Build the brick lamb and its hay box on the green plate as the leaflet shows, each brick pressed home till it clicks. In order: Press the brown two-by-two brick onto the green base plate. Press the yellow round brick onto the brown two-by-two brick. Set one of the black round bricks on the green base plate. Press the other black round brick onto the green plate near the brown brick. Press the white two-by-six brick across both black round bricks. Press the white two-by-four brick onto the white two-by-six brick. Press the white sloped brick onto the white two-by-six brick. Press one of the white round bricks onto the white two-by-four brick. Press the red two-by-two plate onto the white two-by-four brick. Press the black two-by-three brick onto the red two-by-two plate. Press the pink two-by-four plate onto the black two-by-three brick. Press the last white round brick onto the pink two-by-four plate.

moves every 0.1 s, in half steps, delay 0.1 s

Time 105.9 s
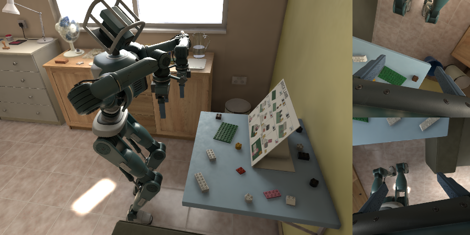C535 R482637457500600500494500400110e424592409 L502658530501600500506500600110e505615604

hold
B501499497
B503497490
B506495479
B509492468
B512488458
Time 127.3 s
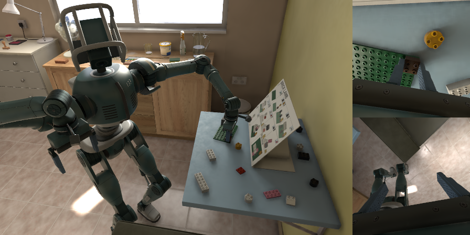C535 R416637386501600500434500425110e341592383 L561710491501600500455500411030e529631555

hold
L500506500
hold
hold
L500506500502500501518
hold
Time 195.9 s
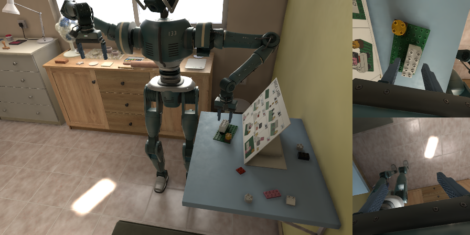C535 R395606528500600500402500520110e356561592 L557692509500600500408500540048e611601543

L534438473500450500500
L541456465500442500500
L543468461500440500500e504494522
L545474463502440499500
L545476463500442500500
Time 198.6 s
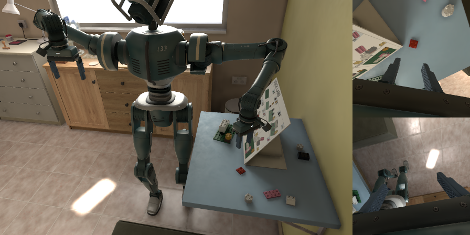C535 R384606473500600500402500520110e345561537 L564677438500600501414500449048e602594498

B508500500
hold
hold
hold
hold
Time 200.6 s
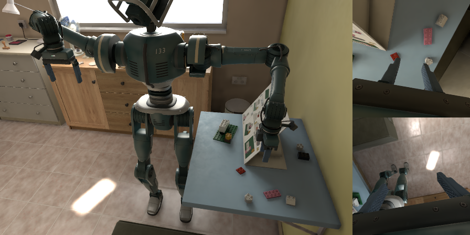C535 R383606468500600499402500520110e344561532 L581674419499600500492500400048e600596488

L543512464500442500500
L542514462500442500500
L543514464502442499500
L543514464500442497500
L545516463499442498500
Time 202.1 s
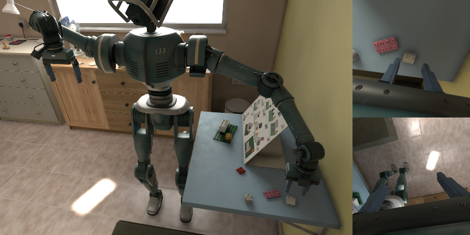C535 R383606468500600499402500520110e344561532 L607701396500600500596501474048e588616462

hold
hold
hold
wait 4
L494510499500504500500
L489522495500508500500
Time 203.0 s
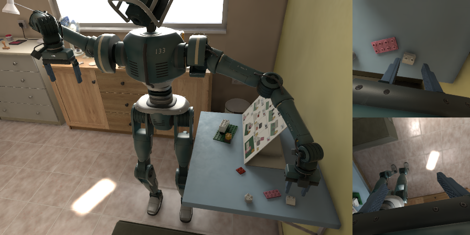C535 R383606468500600500402500520110e344561532 L607702396500600500597500474048e588616462

L489538495500508500500
L493546498500506500500
L497542500
L500526500
L500512500
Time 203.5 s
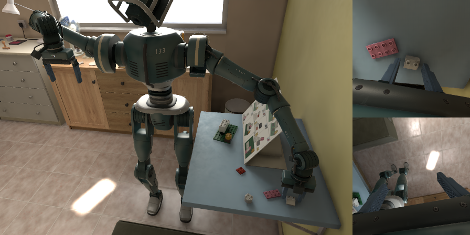C535 R383606468500600500402500520110e344561532 L605711395500600500595500469048e584621459

hold
hold
L500500500500500500460
L502500499500500500460
L500500500500500500460
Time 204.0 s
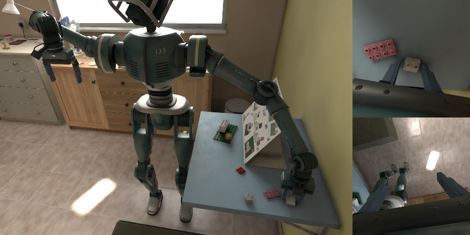C535 R383606468500600499402500520110e344561532 L605712395500600500595500469041e583622458

L500500500500500500463
hold
hold
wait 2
L500488500500504500500
L498476501500510500500
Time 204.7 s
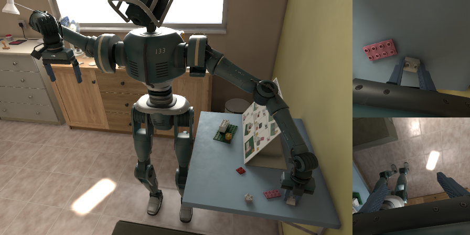C535 R383606468500600500402500520110e344561532 L606712395500600500595500469030e583622458

L498468504500526500500
L494466509500544500500
L491470514501554502500
L486474518501558502500
L484480522500558500500
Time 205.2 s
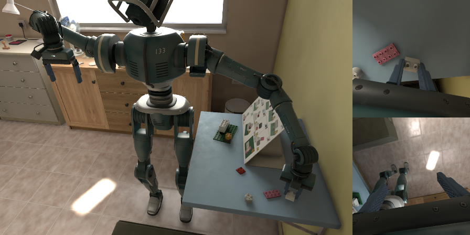C535 R383606468500600500402500520110e344561532 L604705397500600500582500443030e588617463

L480482527500560500500
L478486531500560500500
L476488532500558500500
L475490533501558502500
L473488534501558502500
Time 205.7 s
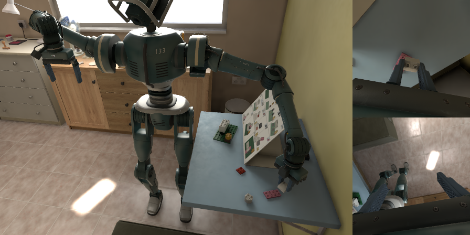C535 R383606468500600500402500520110e344561532 L599700404501600500541500409030e594610471

L471486536498560501500
L471486536498558501500
L469484540501560502500
L468480538501558502500
L468478541500558500500
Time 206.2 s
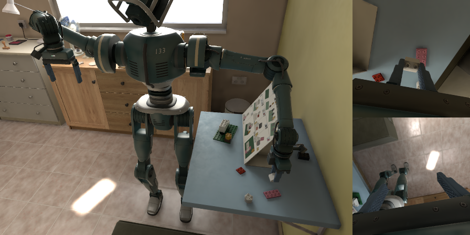C535 R383606468500600500402500520110e344561532 L592697413500600500489500401030e597604479

L467478544500558500500
L467476546500560500500
L467476546500560500500
L469476550500560500500
L470478554501558502500
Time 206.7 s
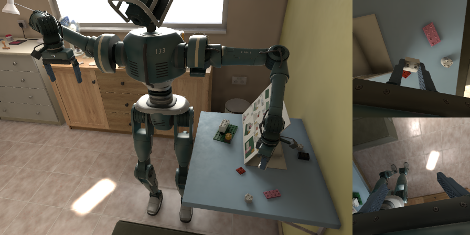C535 R383606468500600500402500520110e344561532 L583691425500600499439500421030e600596488

L471480558501558502500e503474538
L471484563500558500500e502472543
L476486569500558500500
L479490577502560499500
L483496582501560502500
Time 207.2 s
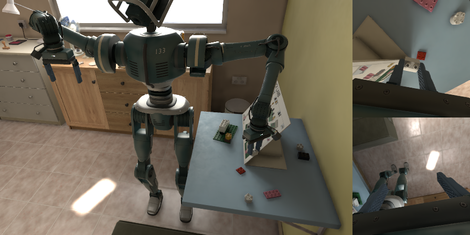C535 R383606468500600500402500520110e344561532 L576686441500600499407500463030e600588498

L486502587501558502500
L492506587500558500500
L492510585500558500500
L497512574501556502500e489470525
L500512557501550502500
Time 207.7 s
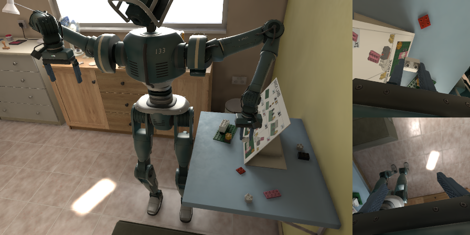C535 R383606468500600500402500520110e344561532 L572687463500600499401500517030e598576508

L501510536500540500500
L500506517500526500500
L501502504500512500500
L500500500
hold
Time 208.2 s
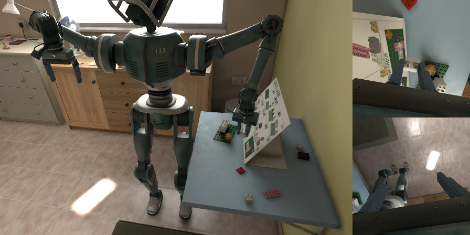C535 R383606468500600500402500520110e344561532 L572689472500600499411500546030e596573510

hold
B496499500
B487494500
B474488500
B462483500
B452479500
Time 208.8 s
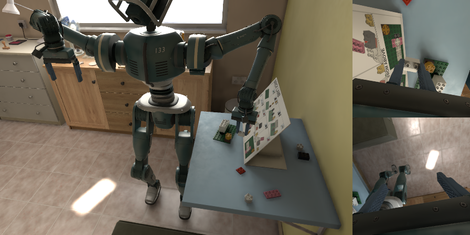C535 R382606473500600500402500520110e342561537 L571689477499600500411500546030e595573516

B445476499
B443475499
B445475499
B451478500
B460482500
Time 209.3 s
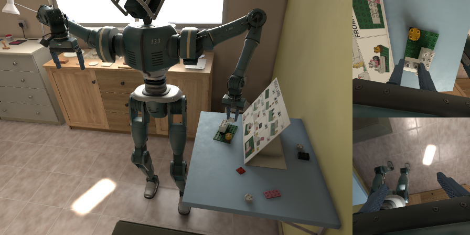C535 R375606504500600499402500520110e336561567 L564688506500600499411500546030e589573545

B472487500
B486493500
hold
hold
hold
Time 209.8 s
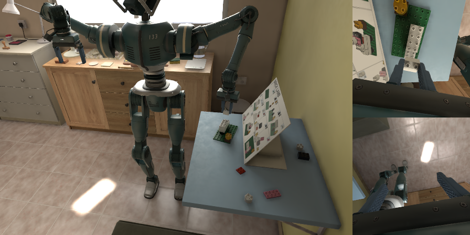C535 R372606518500600499402500520110e333561581 L561688520500600499411500546030e585573559

hold
hold
hold
hold
hold
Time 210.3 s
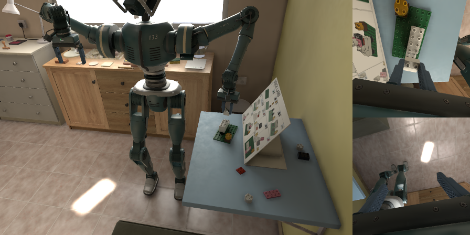C535 R372606517500600500402500520110e333561581 L561688520500600499411500546030e586573558

L500502500
L500510500
L501518502
L501526502
L500528500
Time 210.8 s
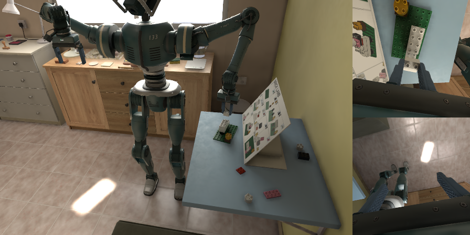C535 R372606517500600500402500520110e333561581 L561690520500600499411500546030e586574557

L500518500
L500506500
hold
hold
L500508500
L501516502499500498500
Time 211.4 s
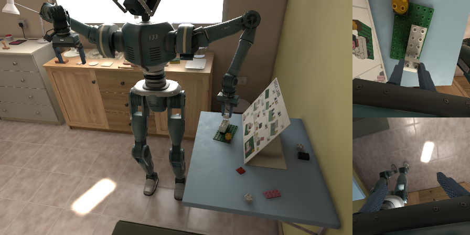C535 R372606517500600499402500520110e333561581 L561694520500600499411500546030e587577555

L500518500
L500516497
L500518497
L499518498
L499516498
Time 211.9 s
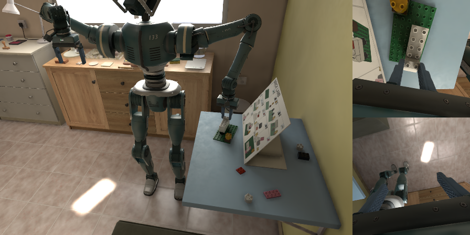C535 R372606517500600499402500520110e333561581 L561699520500600499411501546030e588581552

L499514498
L500514500
L501520502
L501526502
L501526502
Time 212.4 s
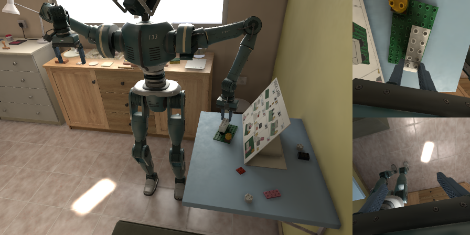C535 R372606517500600499402500520110e333561581 L561701520501600499411501546030e589583550

hold
hold
L501518502
L501510502
L501508502
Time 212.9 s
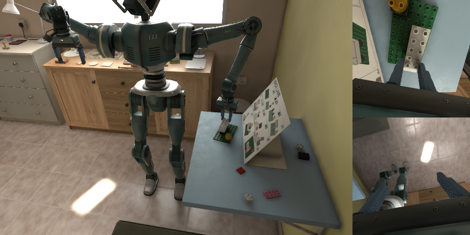C535 R371606517500600499402500520110e333561581 L561701520501600499411501546030e589583550

hold
hold
L501508502501500502518
hold
L501508502500500500500
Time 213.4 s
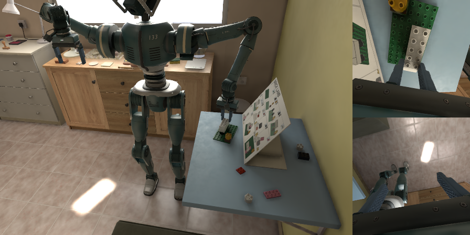C535 R372606517500600499402500520110e333561581 L561702520500600499411500546035e589583551

hold
L497496500
L500482500
L500466500500502500500
L497444500500508500500
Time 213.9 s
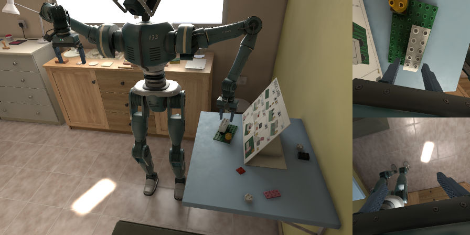C535 R372606517500600500402500520110e333561581 L561700520500600499411501546048e589582551

L495430496500516500500
L494438495500526500500
L492456493501532502500
L495478494501528502500e494486509
L499492496500518500500
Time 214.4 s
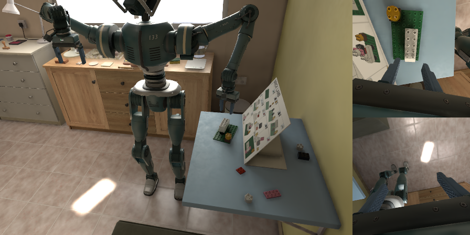C535 R372606517500600500402500520110e333561581 L560686519500600499422500563048e585571557

L499500498500508500500
hold
hold
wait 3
B504505500
B509512500
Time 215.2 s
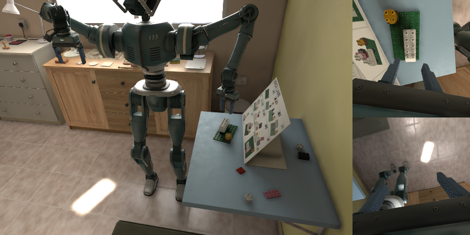C535 R372606517500600500402500520110e333561581 L560685518500600499426500567048e585571558

L500502497 B515521500
B520527500
B522531500
B522530500
B520527500
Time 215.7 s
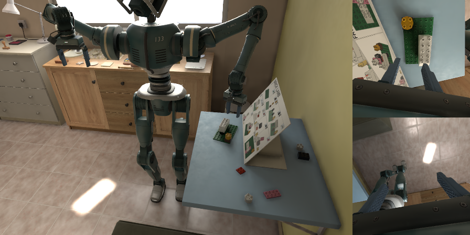C535 R381606507500600499402500520110e342561571 L569685508500600499426500567048e594571548

B516521500
B509513500
hold
hold
hold
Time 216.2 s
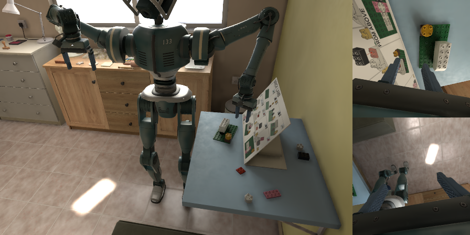C535 R389606498500600500402500520110e350561562 L577686499500600499426500567048e602571539

hold
hold
hold
hold
hold
